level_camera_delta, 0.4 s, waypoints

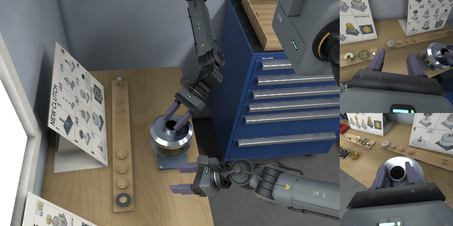R 36 921 768, -63 54 -56, -66 0 75, 48. L 53 858 503, -78 57 26, 31 0 95, 60. Base. Camera 1073, 2 75 66, 100 -3 0

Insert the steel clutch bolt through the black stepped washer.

R486477518506494498500 B500500500
